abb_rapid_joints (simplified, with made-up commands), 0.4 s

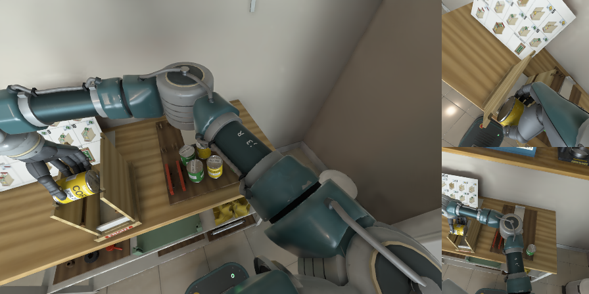R joints 96 -9 -88 73 87 -92 82, 460 234 1059, -47 0 -88, 88 -1 -47, 57, tips 15 12 124, 21 84 125, 4 84 125, -13 83 122, -28 80 109. Torso joints 730. Base. Head -25 50. Camera 123 -33 1447, 57 -27 -77, -43 -90 0
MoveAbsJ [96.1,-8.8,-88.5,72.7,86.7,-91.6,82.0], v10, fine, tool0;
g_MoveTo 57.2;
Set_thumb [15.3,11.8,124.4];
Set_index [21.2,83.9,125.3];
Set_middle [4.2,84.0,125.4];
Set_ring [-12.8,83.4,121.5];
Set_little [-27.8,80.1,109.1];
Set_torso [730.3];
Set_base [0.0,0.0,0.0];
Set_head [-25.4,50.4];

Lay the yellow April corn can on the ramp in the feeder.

MoveAbsJ [89.9,-8.7,-94.0,73.6,82.1,-85.6,83.5], v200, fine, tool0;
g_MoveTo 42.5;
Set_thumb [17.2,50.8,114.3];
Set_index [20.0,61.3,122.3];
Set_middle [4.6,71.3,123.2];
Set_ring [-12.0,77.0,121.4];
Set_little [-27.6,80.7,109.3];
Set_torso [727.7];
Set_base [0.0,0.1,0.0];
